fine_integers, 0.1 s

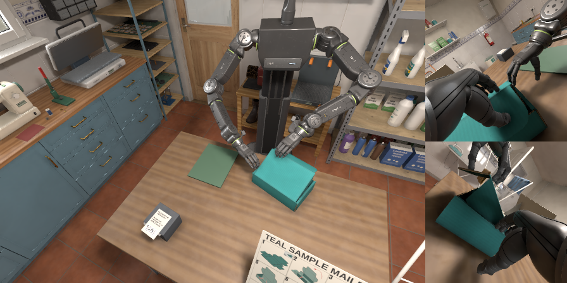R 588 -115 918, 28 32 -90, 59 69 43, 71, tips 13 -2 105, 17 81 105, 4 82 105, -11 81 103, -23 82 89. L 556 17 995, 13 -33 -93, -74 59 -32, 48, tips 12 -11 105, 18 -68 105, 3 -76 105, -10 -73 102, -23 -68 92. Base. Camera 1315 -96 1832, -67 -20 -71, -20 98 -9
58750,-11548,91791,10147,27397,6121,7118,1274,-232,10469,1724,8062,10532,355,8231,10529,-1066,8123,10259,-2313,8166,8907,55596,1651,99491,12902,-27877,5670,4812,1238,-1108,10454,1756,-6751,10540,332,-7609,10518,-1037,-7345,10179,-2301,-6819,9161,0,0,0

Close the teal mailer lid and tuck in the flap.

58867,-11598,91003,10247,27554,5820,6796,1279,-245,10466,1769,8051,10590,171,7485,10703,-1070,8197,10261,-2322,8183,8900,56652,1012,98780,12965,-28065,7301,4952,1242,-807,10455,1759,-7043,10539,331,-7592,10517,-1040,-7331,10180,-2316,-6882,9168,6,2,-1
